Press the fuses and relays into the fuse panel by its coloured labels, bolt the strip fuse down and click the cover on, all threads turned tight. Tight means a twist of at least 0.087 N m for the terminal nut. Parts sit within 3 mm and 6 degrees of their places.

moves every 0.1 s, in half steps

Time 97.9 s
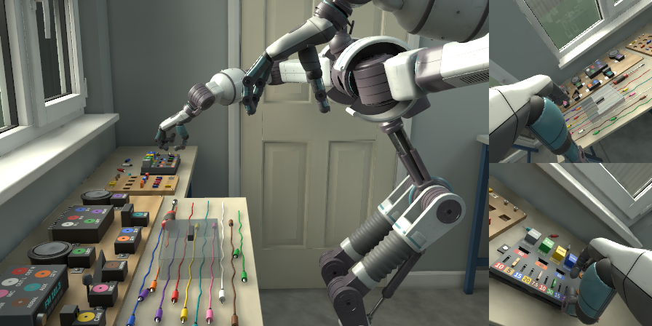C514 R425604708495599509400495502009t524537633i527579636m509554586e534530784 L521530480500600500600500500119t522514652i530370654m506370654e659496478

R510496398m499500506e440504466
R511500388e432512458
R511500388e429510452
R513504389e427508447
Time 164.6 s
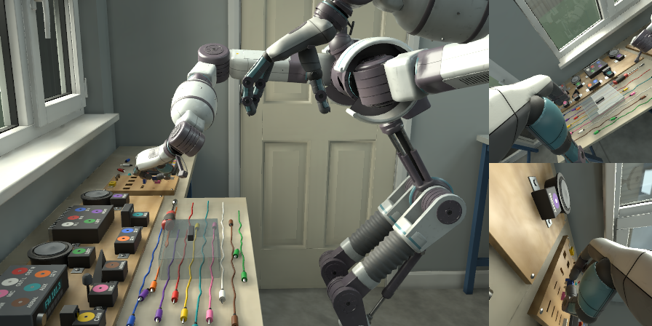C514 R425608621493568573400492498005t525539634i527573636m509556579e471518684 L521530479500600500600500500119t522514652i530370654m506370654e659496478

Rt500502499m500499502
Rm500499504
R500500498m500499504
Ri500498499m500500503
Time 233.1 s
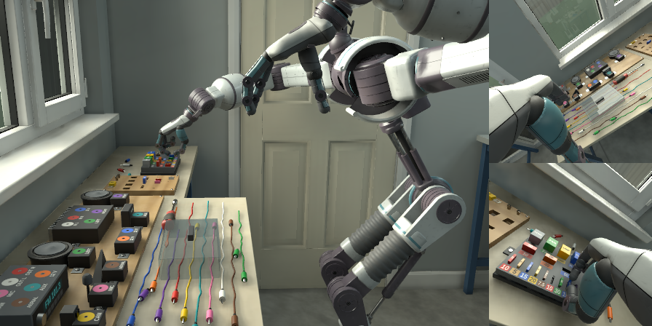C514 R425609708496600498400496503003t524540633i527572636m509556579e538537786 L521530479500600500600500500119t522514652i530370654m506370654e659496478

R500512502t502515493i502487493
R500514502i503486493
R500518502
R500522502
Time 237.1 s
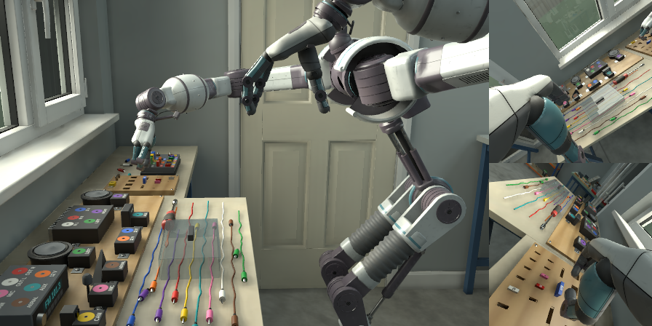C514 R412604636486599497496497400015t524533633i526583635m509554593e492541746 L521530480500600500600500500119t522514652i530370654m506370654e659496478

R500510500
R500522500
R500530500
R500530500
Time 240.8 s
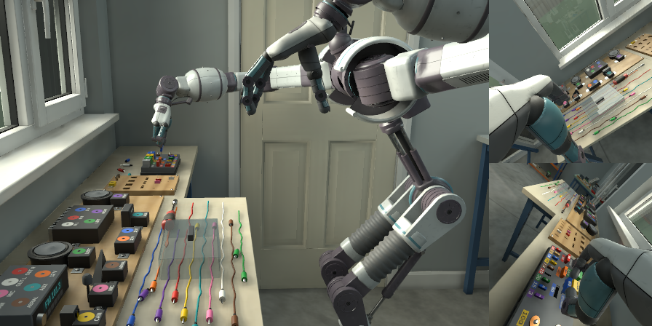C514 R415600703485599497496496400010t524536634i526577636m509556579e521539776 L521530480500600500600500500119t522514652i530370654m506370654e659496478

Ri501496498m500499505
hold
R500500500m500499505
R500506500
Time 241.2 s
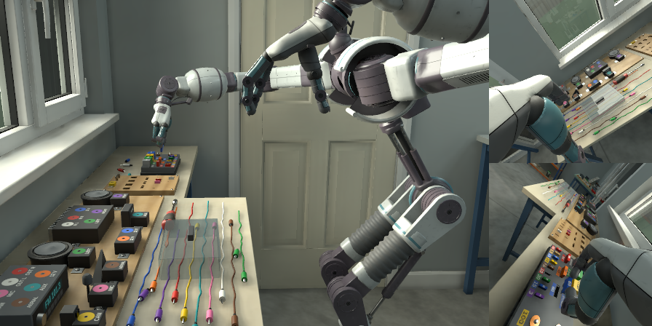C514 R415600703485599497496496400010t524536633i526578636m509554585e521539776 L521530479500600500600500500119t522514652i530370654m506370654e659496478

R502516500
R502522500
R502520502
R502516502m500500499
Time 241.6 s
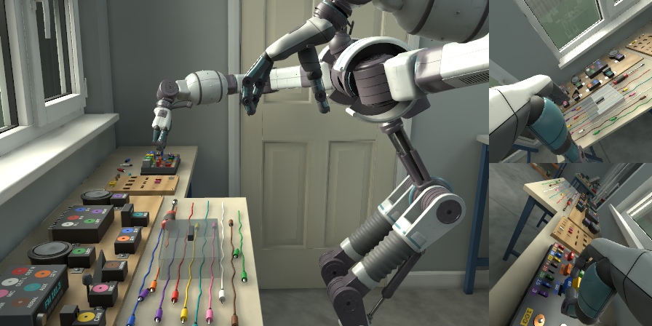C514 R415604703485599497496496400009t524536633i526578636m509554586e521540776 L521530479500600500600500500119t522514652i530370654m506370654e659496478

R502514500m500500498
R500512500
R500512500
R500508500e500498500
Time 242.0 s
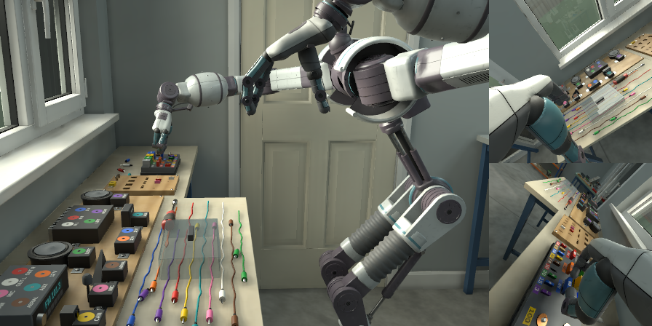C514 R415606703485599497496496400010t524536633i526578636m509554584e521542776 L521530479500600500600500500119t522514652i530370654m506370654e659496478

R500506500e498494500
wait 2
Rm500500501
R500506500m500500502
R498510500m500500503
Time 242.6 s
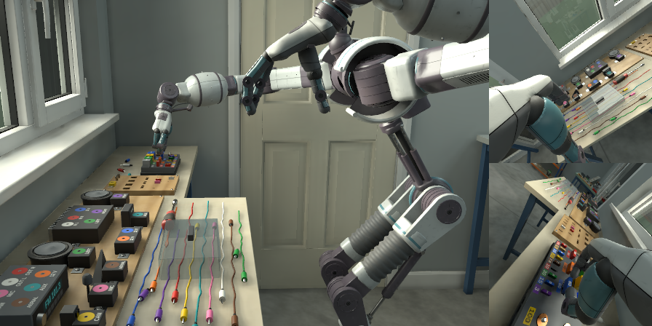C514 R415606703485599497496496400010t524536633i526578636m509554585e521541776 L521530479500600500600500500119t522514652i530370654m506370654e659496478

R496514500
R496518500
R496518500m500500501
R496520500
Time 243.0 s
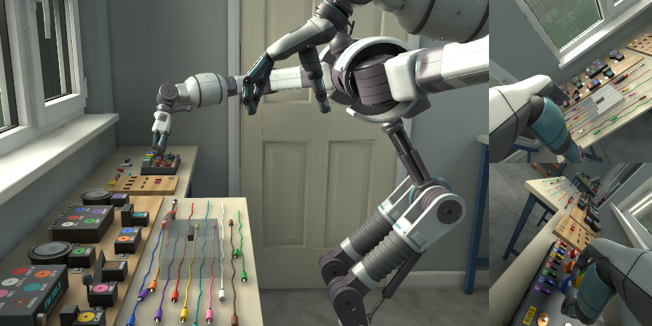C514 R415607703485599497496496400010t524536633i527578635m509554587e521541775 L521530479500600500600500500119t522514652i530370654m506370654e659496478

R496524500
R496526500
R496528500
hold
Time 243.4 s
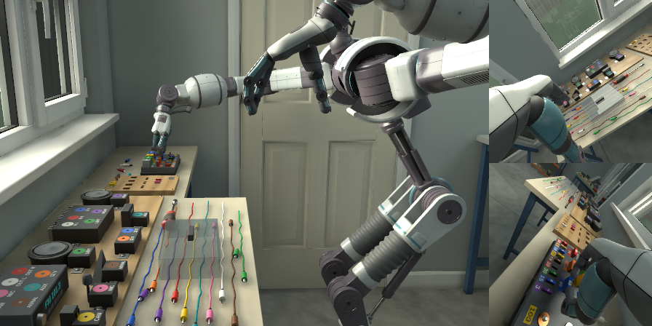C514 R414609703485599497496496400010t524536632i526579635m509554588e520542775 L522530479500600500600500500119t522514652i530370654m506370654e659496478

R498516500
R500506500
R500502500
R500502500
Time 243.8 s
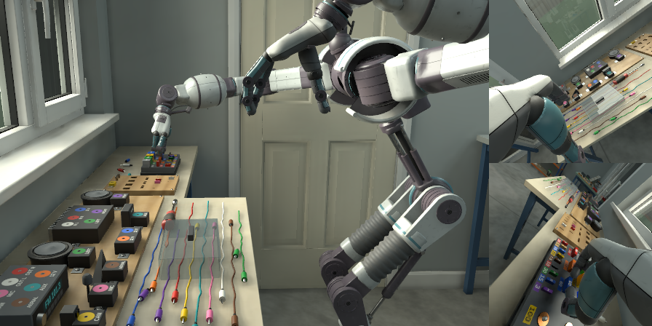C514 R414609703486599497496497400009t524536632i526578635m509554588e520542775 L521530479500600500600500500119t522514652i530370654m506370654e659496478

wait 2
R498500500t500502500i500498499
Rt500499500i500499500
R500496500i500501500
R500492500
R500482502t500498500i500502500
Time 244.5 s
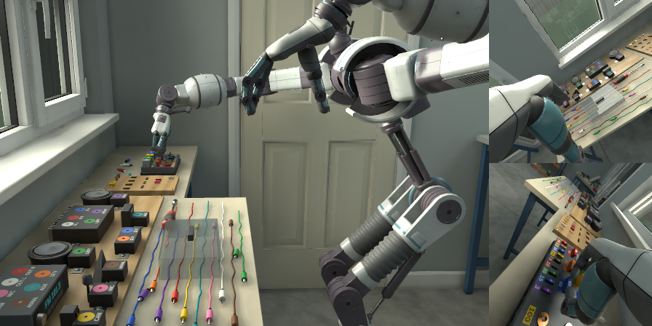C514 R414608703486599497496496400010t525536633i526579635m509554588e520542775 L521530479501600500600499500119t522514652i530370654m506370654e659496478

R500470498500504500500i500502500
R503470480500516500500t500498500i500503500m500500501
R507476458500528500500t500499500m500500503e509476511
R508486440500540500500m500500504e509468511
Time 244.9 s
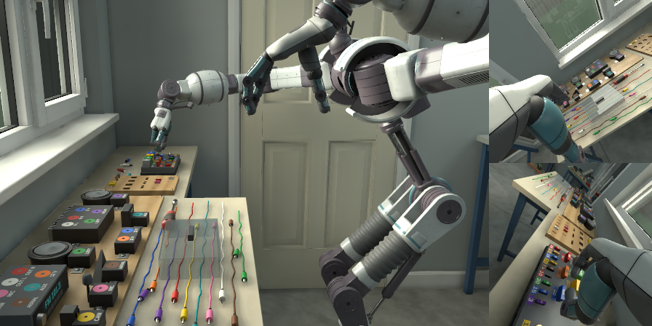C514 R415603699486599499485497401014t524534633i526581635m509554589e522539776 L521530480500600500600500500119t522514652i530370654m506370654e659496478

R508494430498548500500i499501500e504468506
R511500425496552500500m500500502
R511502427498550500500
R510500431498546502500
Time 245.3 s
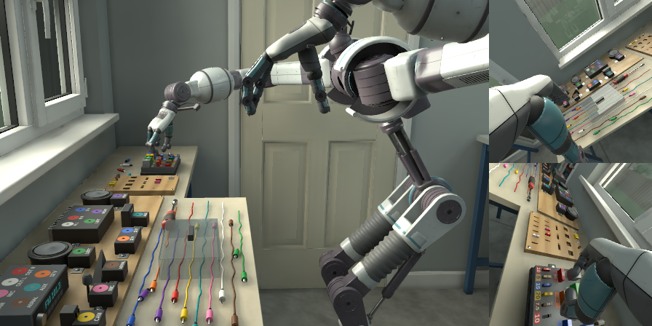C514 R417602684487599503450496414014t524534633i526582635m509554592e521533776 L521530479501600500600499500119t522514652i530370654m506370654e659496478

R510502433498546502500e483510487
R510500431498548500500m500500501e479542481
R511502427498550500500e472564470
R511502423498554502500e465584456
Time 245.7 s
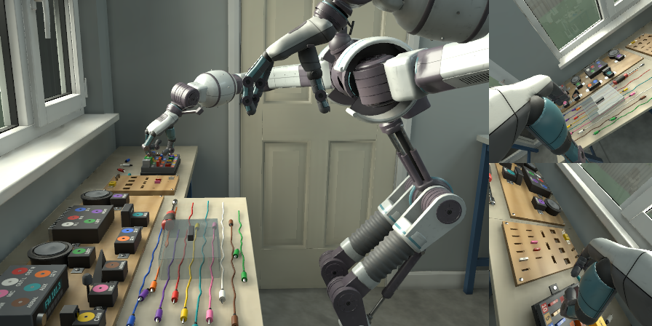C514 R419602669489599506423496436014t524534633i526582635m509554593e516540772 L521530480500600500600500500119t522514652i530370654m506370654e659496478

R512502411498562502500e450600433
R514502399498572500500
R515506393498574500500
R514510401500568500500
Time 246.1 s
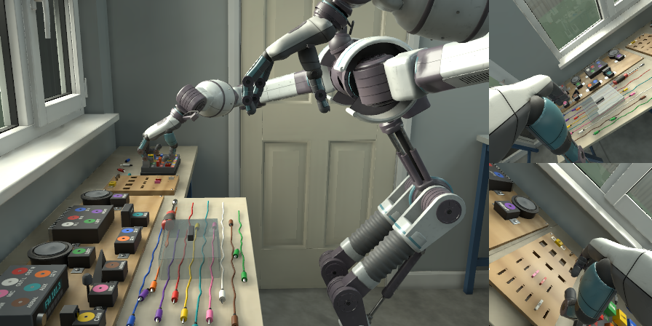C514 R422602649493600507402495481014t524534633i526582635m509554593e503557755 L521530480501600500600499500119t522514652i530370654m506370654e659496478

R512524435502546500500
R506534472502520500500e479522459
R502528496
hold
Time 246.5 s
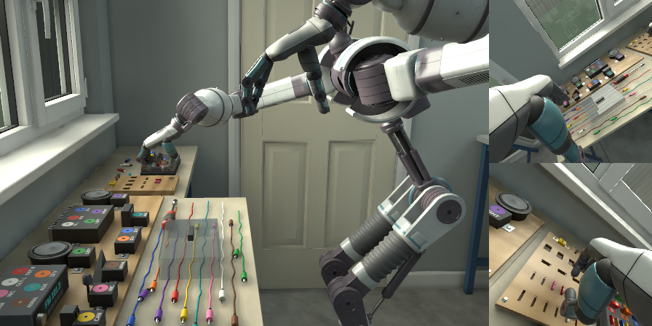C514 R424608640495600508400495502014t525534633i526582635m509554593e497562743 L521530479501600500600499500119t522514652i530370654m506370654e659496478

hold
hold
hold
hold
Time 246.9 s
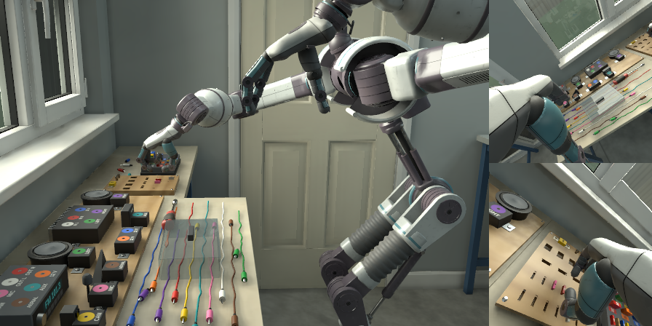C514 R424608640495600509400495502014t525534633i526582635m509554593e496562743 L521530479500600500600500500119t522514652i530370654m506370654e659496478

R500516500t499503501i500497500
R500530500t500502500i501498499m500500499
R500538500t500507498i501493497m500500497
R500532500t500501500i500499500m499500500
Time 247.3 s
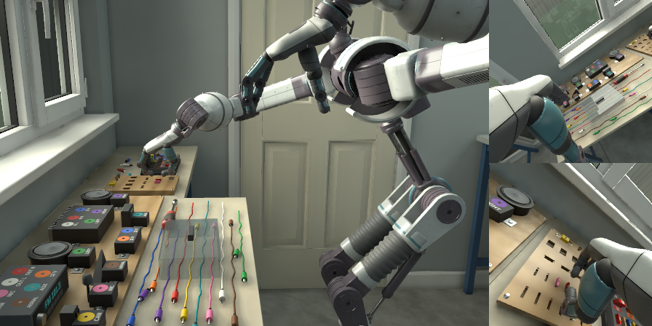C514 R424613641495600509400495502010t524536633i526579634m509554592e497565743 L521530480500600500600500500119t522514652i530370654m506370654e659496478

R500520500t500502499i500497499m499500500
Rt501507498i501492498m500500498
Rt500499501i500501501m500500501
hold
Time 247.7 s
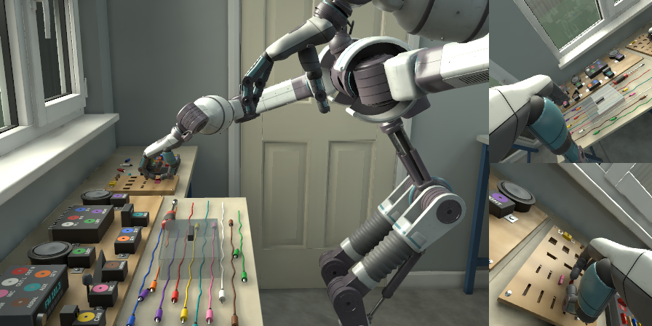C514 R424615640495600509400495502003t525541632i527574633m508554591e498566743 L521530480500600500600500500119t522514652i530370654m506370654e659496478

hold
Rt500502501i500498501
R500500502t500505500i500495500
R500500504
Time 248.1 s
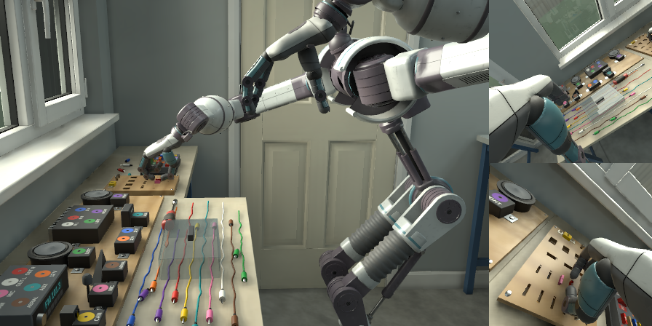C514 R424615641495600509400495502005t524540634i526576636m508554593e498566743 L521530479500600500600500500119t522514652i530370654m506370654e659496478

Rt500500499i501495500
Ri500499500
R498502502t500503498i500497498m500500499
R500500504m500500497
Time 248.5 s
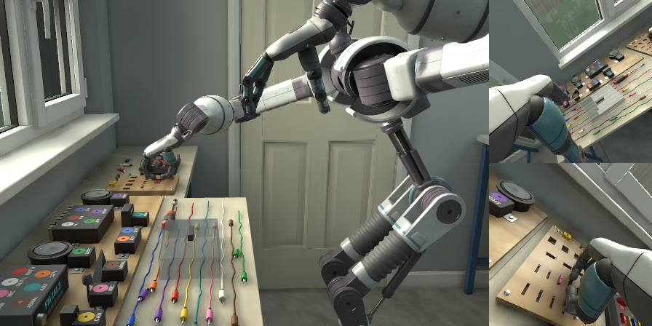C514 R424615641495600509400495502003t524540633i527573635m508554593e498566743 L521530479500600500600500500119t522514652i530370654m506370654e659496478

Rt500505499i500497499m500500496
R500496502i501496499m500500496
R500490500i501496498m500500496
R500482500t501506498i501494497m500500496e494486502
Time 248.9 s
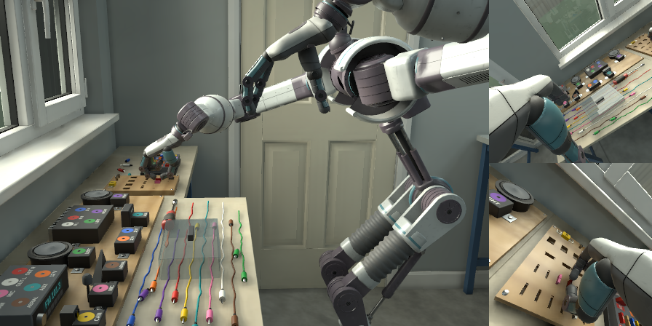C514 R424614642495600509400495502003t524541633i527573636m508554588e498566744 L521530479500600500600500500119t522514652i530370654m506370654e659496478

R500476502t501507498e494482502
R500462506t501508497i501493497m500500497e496478506
R501448516
R501456546t501509496i501492496m500501497
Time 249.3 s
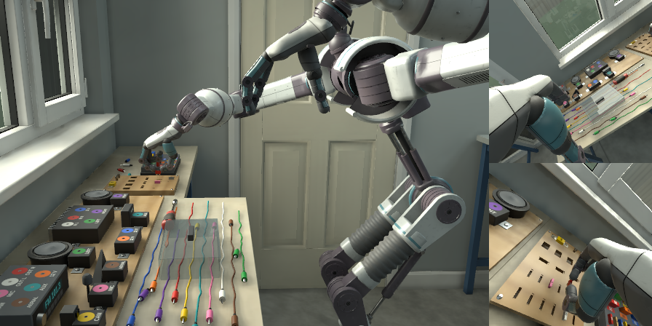C514 R424607643495600509400495502003t524541634i527573636m508554584e498561745 L521530479500600500600500500119t522514652i530370654m506370654e659496478

R501472578
R504488598t502510496i502491496m500501497e552476571
R504496604e559474576
R503500606t502511495i502490495m501500498e564478570
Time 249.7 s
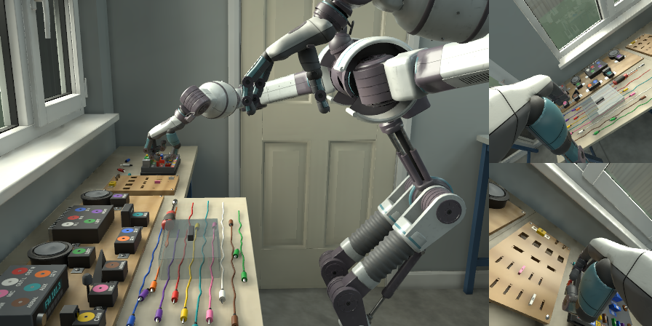C514 R424603662495600509400495502003t524541634i527573636m508555581e508557760 L521530480500600500600500500119t522514652i530370654m506370654e659496478

R504500604e566480566
R504500604m500501498e568480562
R504502604e567478556
R502500600e565474552
